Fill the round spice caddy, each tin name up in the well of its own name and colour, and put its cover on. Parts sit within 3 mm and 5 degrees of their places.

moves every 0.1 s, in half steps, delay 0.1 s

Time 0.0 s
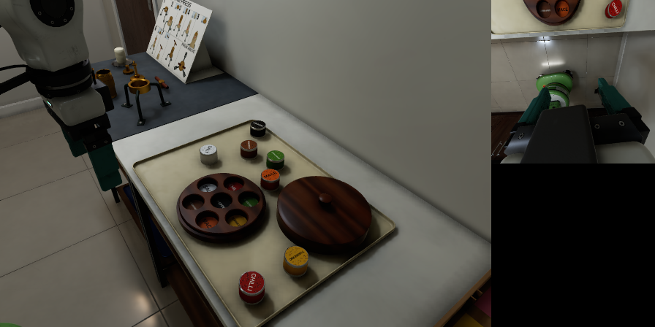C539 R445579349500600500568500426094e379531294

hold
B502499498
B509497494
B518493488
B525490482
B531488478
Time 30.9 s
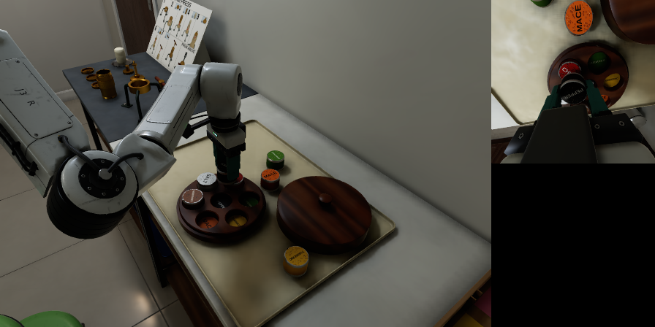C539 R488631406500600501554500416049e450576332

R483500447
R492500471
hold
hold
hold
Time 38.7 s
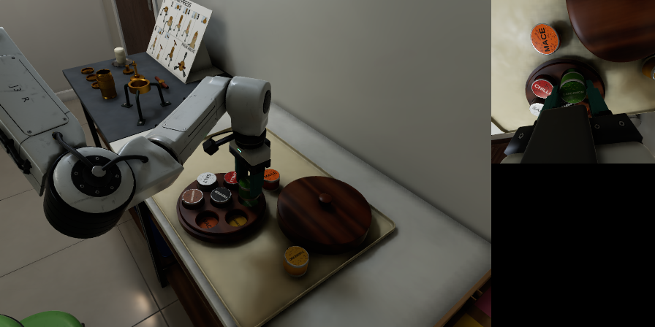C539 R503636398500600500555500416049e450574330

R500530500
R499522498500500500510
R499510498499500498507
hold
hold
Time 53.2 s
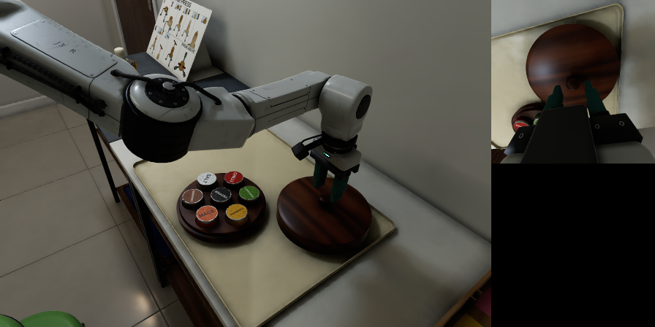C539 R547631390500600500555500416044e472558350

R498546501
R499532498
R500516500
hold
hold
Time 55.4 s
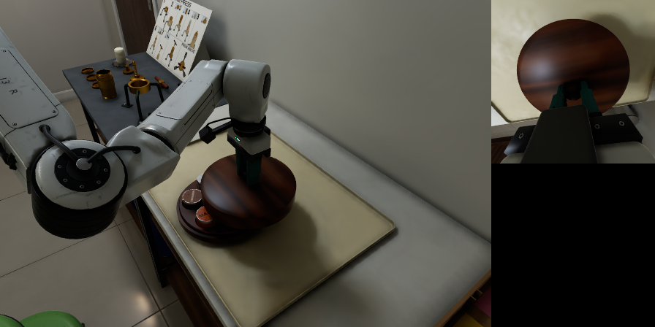C539 R500625395500600501554500416029e450568324

R438498507e476514488
R462498505e486508494
R482498503
hold
hold
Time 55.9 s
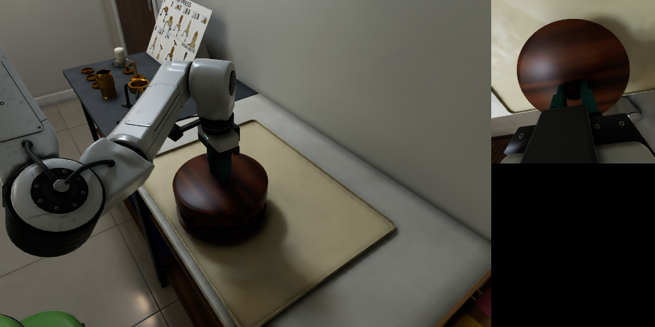C539 R486625397500600501554501416029e444571321

R500498500
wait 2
R500520500
R500540500498500499500
R499542498
R498532501
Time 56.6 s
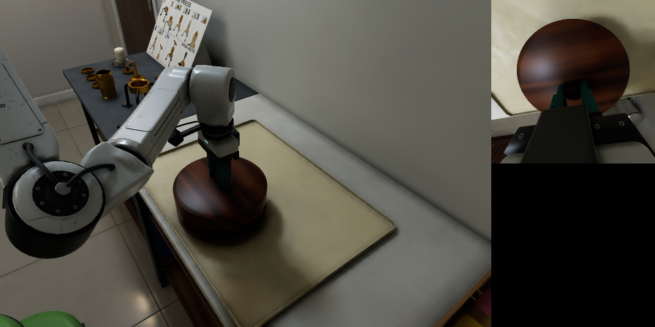C539 R486629397500600500554500416029e443573322

R500524500
R500520500500500500515
R500510500
hold
hold
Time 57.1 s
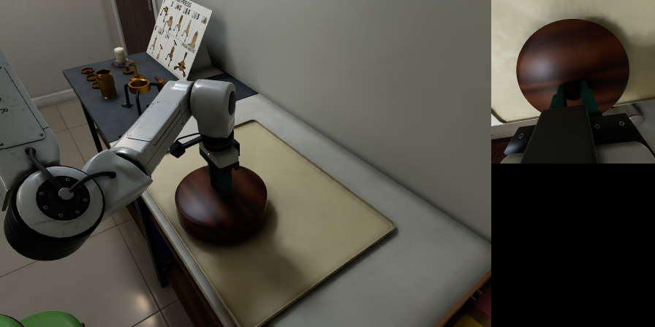C539 R486635397500600500555500416029e442575323

hold
hold
hold
hold
R500470500500500500516
R500440500
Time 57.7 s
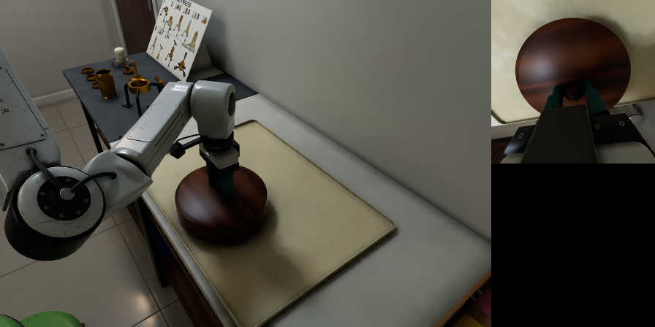C539 R486635397500600500555500416044e442575323

R500412500e520464488
R499402498e532438483
R499408498e538424479
R500426500e529440486
R499458502e515470496
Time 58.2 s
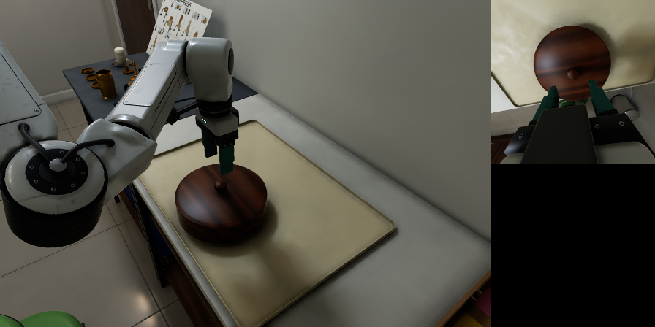C539 R486613396500600500555499416060e448563319

R500486500
hold
hold
hold
hold
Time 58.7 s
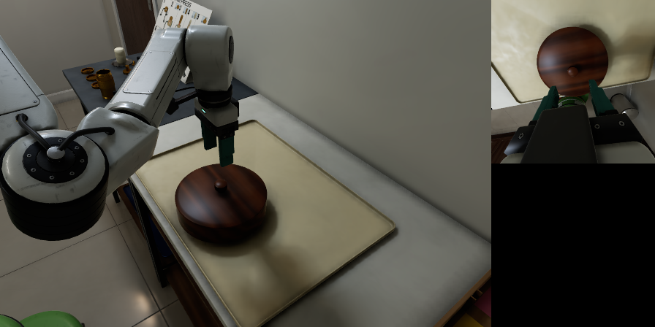C539 R486610396500600500555500416060e450559319

hold
hold
hold
hold
hold
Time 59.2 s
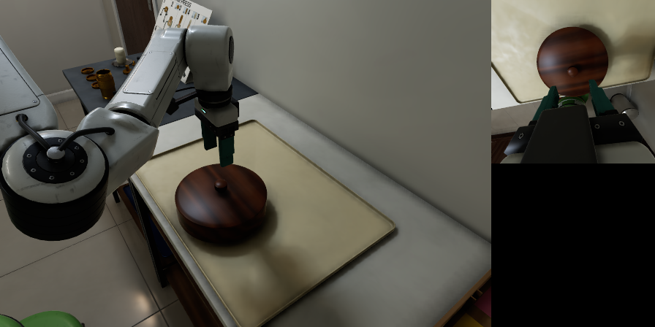C539 R486610396500600500555500416060e450559319

done
